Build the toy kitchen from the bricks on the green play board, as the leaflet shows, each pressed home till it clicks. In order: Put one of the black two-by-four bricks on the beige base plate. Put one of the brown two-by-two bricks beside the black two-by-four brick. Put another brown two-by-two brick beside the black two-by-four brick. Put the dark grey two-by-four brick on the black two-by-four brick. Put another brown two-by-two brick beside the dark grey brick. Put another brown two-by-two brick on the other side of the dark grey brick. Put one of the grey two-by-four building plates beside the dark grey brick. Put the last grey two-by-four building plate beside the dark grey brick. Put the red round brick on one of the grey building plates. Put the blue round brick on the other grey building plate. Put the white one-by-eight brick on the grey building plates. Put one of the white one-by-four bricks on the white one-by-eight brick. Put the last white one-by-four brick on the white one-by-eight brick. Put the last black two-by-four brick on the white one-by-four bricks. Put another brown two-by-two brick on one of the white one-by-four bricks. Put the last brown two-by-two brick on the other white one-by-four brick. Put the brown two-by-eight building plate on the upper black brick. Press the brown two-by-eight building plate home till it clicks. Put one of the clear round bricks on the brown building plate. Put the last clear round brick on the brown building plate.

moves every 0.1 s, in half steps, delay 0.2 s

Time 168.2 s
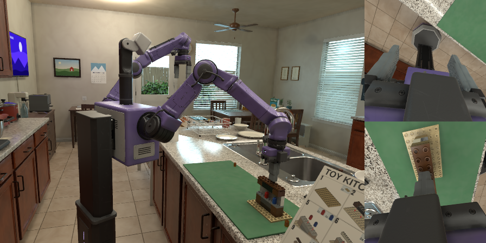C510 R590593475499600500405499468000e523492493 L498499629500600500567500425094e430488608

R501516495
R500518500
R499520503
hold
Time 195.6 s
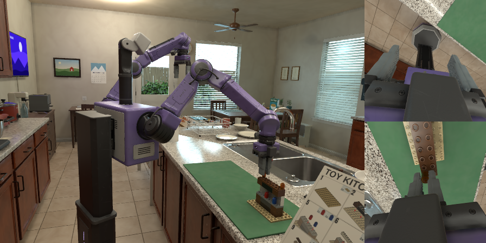C510 R586593492501600500405501468014e519491512 L498498629501600500567499425094e430488608

hold
R498504501
R498498501
hold
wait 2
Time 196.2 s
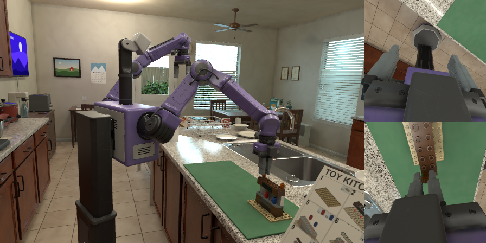C510 R586593492500600500405500468014e519492512 L498499629501600500567500425094e430488608

R500502500
R500508500
R500514500
R500514500
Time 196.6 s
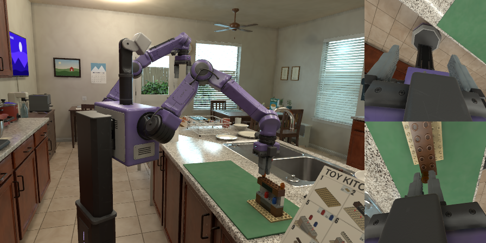C510 R586593492500600500405500468014e519491512 L498499629500600500567500425094e430488608

hold
R500506500
R500504500
hold
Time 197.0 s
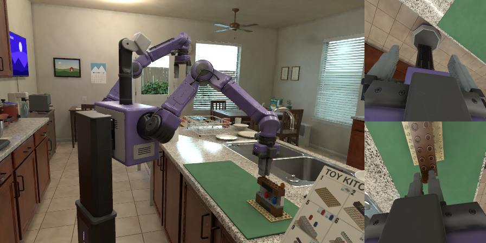C510 R586594492500600500405500468014e520492512 L498498629501600500567500425094e430488608

hold
R502500499
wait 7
R500500500500500500540
R500500500500500500540
R500500500500500500540
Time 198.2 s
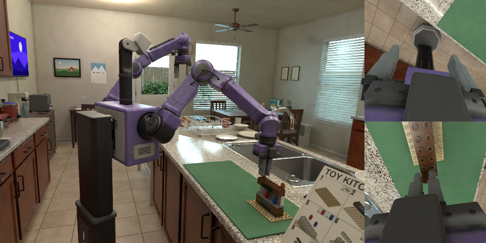C510 R586594492500600500405500468014e520492512 L498499629500600500567500425094e430488608

R498500501500500500533
hold
hold
R501488502
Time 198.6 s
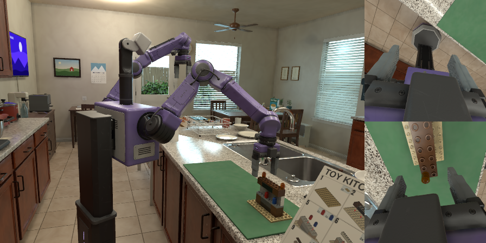C510 R586594492500600500405500468080e520492512 L498499629500600500567500425094e430488608

R505446504
R511402507
R517372513
R519372517
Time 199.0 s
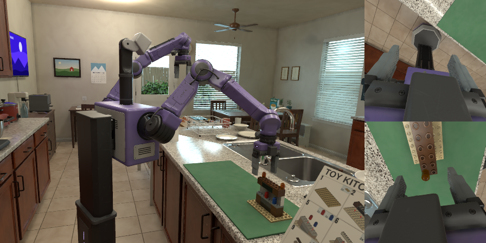C510 R587590493500600500405500468080e519491512 L498499629500600500567500425094e430488608

R515406514
hold
hold
hold
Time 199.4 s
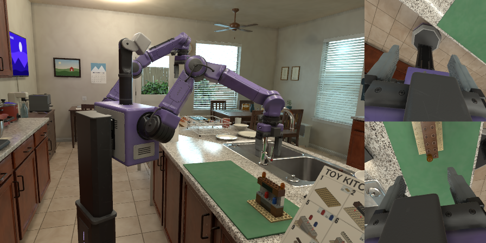C510 R589572495500600500405500468080e513488512 L498498629500600500567500425094e430488608

hold
hold
hold
hold
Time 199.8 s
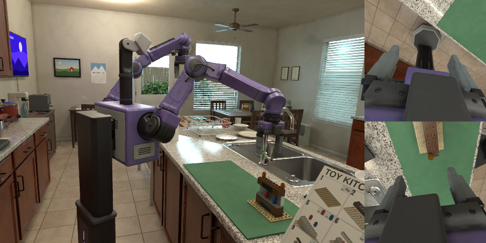C510 R590571495500600500405500469080e513487512 L498499629500600500567500425094e430488608

hold
hold
hold
hold
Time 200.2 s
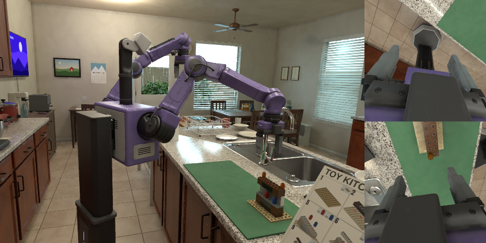C510 R590571495500600500405500468080e513487512 L498499629500600500567500425094e430488608

hold
hold
hold
hold
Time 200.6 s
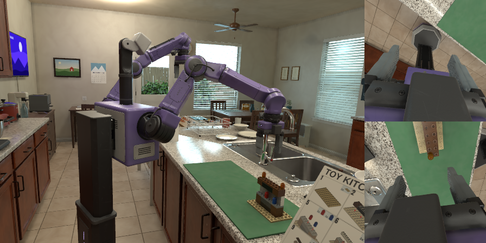C510 R590571495500600500405500468080e513487512 L498499629500600500567500425094e430488608

done
